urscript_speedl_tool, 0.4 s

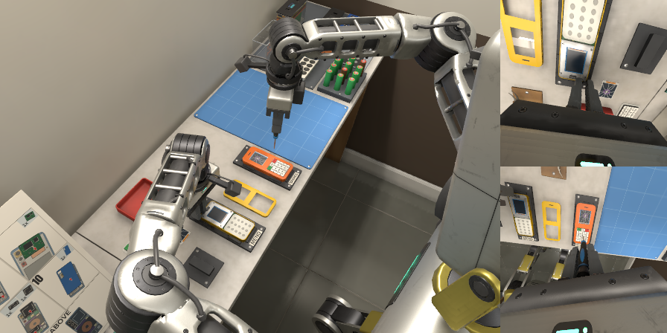R 78 592 577, 0 100 0, 16 0 99, 16. L -93 726 432, 0 100 0, -53 0 -85, 9. Base. Camera 759, 2 79 61, 100 -3 0

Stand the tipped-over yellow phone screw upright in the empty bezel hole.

speedl(in_tool([0.000, 0.000, 0.000, 0.00, 0.00, 0.00]), a=5) # right
rq_move(255) # right
speedl(in_tool([0.000, 0.000, 0.000, 0.00, 0.00, 0.00]), a=5) # left
rq_move(231) # left
set_base([0.000, 0.000, 0.000])
